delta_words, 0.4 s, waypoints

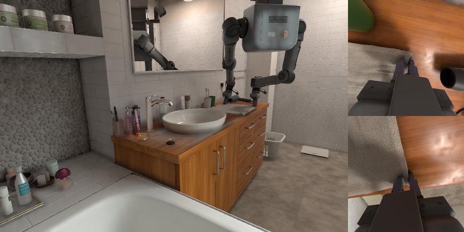R 743 352 1816, -1 100 -1, 62 1 79, 21. L 510 350 1990, -21 97 15, 62 1 79, 15. Base. Camera 544, -1 23 97, 100 3 0

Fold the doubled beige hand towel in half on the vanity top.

R right 3 down 3 tipright 1 close 21 L down 4 near 1 tipaway 0 close 15 B500500500
